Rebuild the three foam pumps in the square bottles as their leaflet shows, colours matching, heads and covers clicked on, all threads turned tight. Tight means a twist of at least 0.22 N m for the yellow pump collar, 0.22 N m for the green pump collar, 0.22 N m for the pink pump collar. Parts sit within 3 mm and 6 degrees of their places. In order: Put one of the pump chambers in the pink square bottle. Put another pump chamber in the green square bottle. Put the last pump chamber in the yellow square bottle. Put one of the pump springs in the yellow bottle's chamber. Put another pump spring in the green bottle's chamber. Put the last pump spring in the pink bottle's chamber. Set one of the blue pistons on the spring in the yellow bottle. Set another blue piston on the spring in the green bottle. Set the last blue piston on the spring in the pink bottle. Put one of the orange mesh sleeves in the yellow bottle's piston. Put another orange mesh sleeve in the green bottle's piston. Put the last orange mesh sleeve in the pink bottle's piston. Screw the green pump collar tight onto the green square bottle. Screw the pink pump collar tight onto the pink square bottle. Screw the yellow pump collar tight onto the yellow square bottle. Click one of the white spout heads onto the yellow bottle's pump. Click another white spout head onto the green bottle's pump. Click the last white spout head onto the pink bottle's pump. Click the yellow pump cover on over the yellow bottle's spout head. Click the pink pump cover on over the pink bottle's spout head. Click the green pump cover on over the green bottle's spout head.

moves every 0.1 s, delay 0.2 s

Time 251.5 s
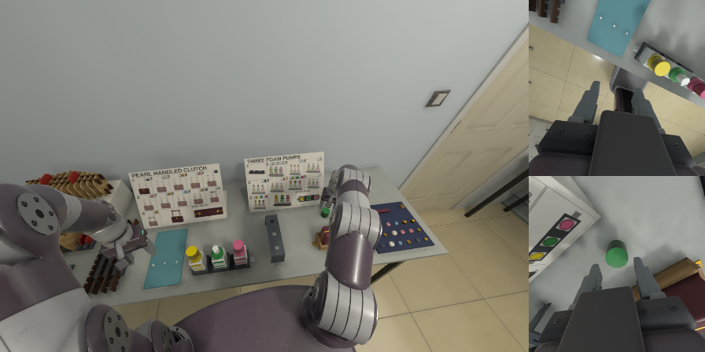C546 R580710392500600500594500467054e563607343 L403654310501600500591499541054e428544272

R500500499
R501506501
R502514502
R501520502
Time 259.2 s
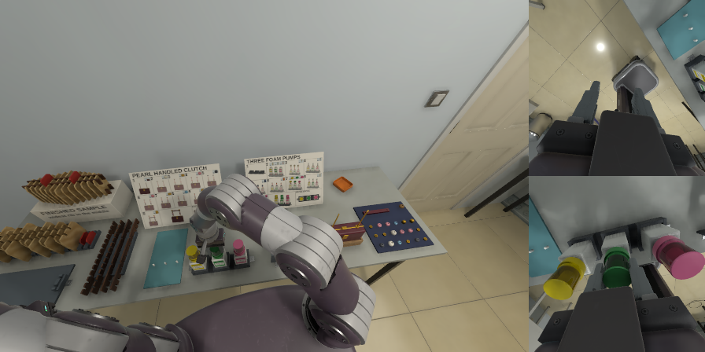C546 R451691330500600500600500510040e484577308 L371654263500600500569500573054e416545254

R502496499
hold
R501496500
hold
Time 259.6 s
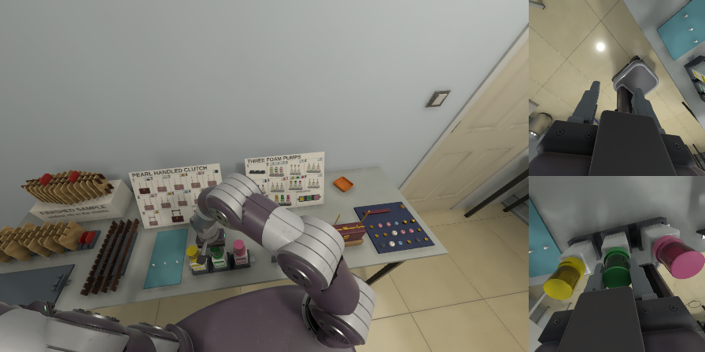C546 R452690329500600500600500510040e485576307 L371654262500600500569500573054e417544253

hold
hold
R501501499
R501503499
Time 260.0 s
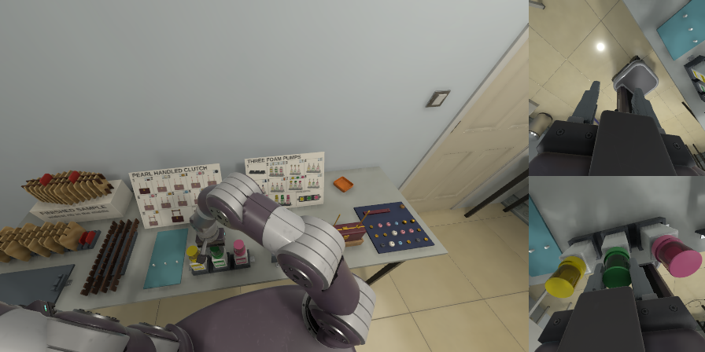C546 R452690329500600500600500510040e485575307 L371654262500600500569500573054e417544254

hold
R501500500500500500514
hold
hold
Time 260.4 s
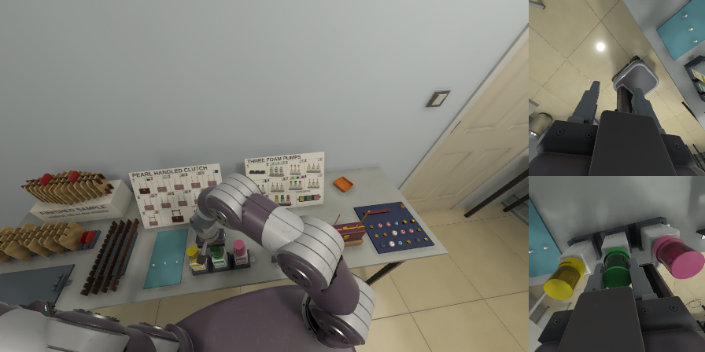C546 R452691329500600500600500510041e485576307 L371654262500600500569500573054e417544254

hold
hold
R502499499
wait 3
R501492499
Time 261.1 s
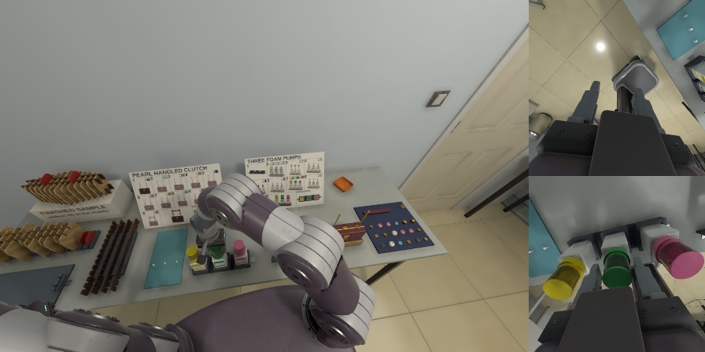C546 R452691329500600500600500510054e485576307 L371654262500600500569500573054e417544254

R501484499500500500526
R501477500
R503472500
R515465502
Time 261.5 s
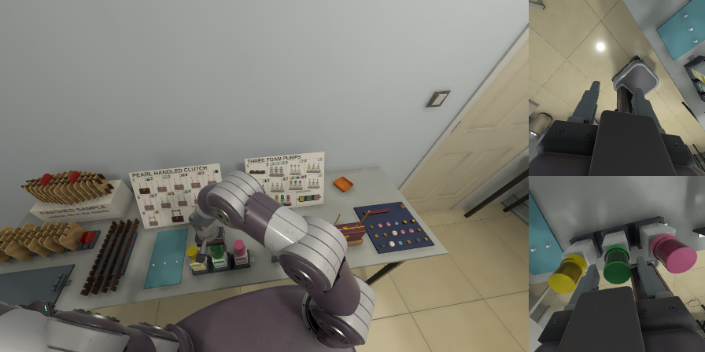C546 R452686329500600500600500510078e486574306 L371654262500600500569500573054e417544254

R528461506500499500500
R541464508
R548470510500499500500
R552476511
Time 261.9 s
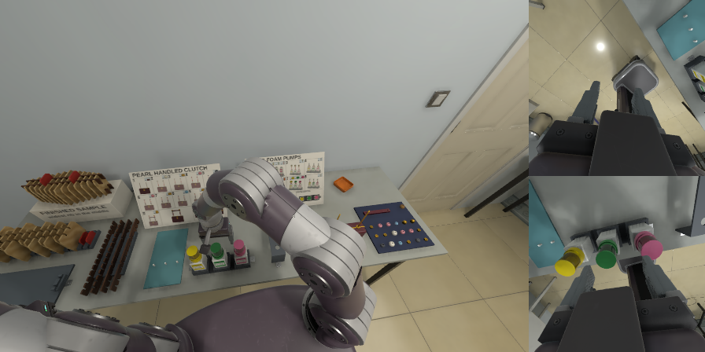C546 R462670331500600500599500511080e498560303 L371654262500600500569500573054e417544254

R554479511500499499500
R555481511
R555483511500499498500
R556485512
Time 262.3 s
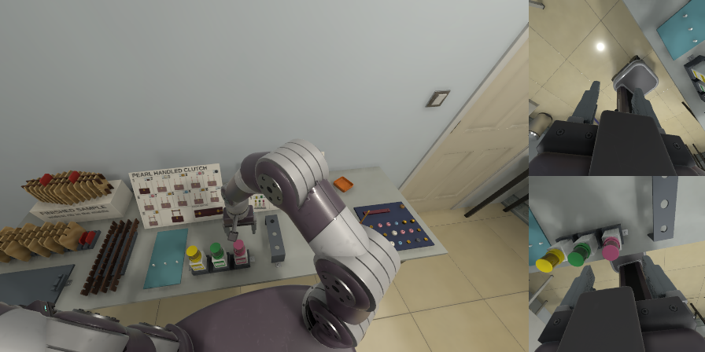C546 R481662335499600500599501512080e509552302 L371654262500600500569500573054e416544254

R557486512500499499500
R557488512500498499500
R557490512
R557493512500499498500
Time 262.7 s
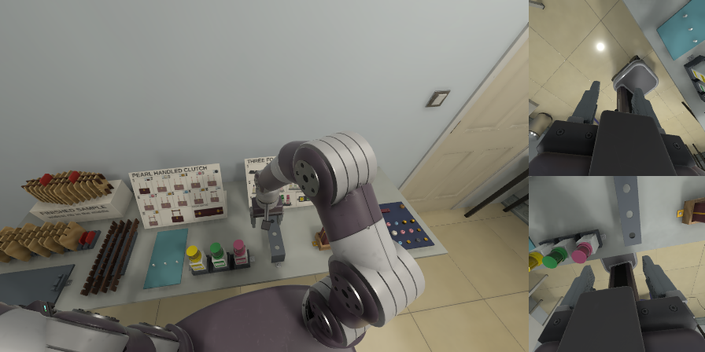C546 R507655341499600500599501514080e526545299 L371654262500600500569500573054e416544254

R556495511
R546501509
R532506506501499498500
R517506504
